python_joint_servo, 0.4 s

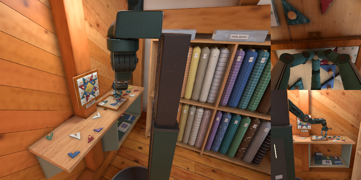R joints 75 44 46 19 -54 150, 261 -564 34, 0 0 -100, -62 78 0, 8, tips 0 -13 151, 10 6 151, -10 6 152. Torso joints 682. Base. Camera -25 555 635, 8 -90 -42, -100 -10 1
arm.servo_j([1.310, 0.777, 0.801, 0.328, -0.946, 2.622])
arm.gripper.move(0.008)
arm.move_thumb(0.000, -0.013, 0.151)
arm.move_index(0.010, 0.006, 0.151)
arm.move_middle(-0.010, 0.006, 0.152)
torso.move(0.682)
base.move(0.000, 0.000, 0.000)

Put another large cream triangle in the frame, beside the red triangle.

arm.servo_j([1.310, 0.776, 0.800, 0.328, -0.944, 2.621])
arm.gripper.move(0.010)
arm.move_thumb(0.000, -0.014, 0.151)
arm.move_index(0.011, 0.006, 0.151)
arm.move_middle(-0.011, 0.006, 0.151)
base.move(0.000, 0.000, -0.001)
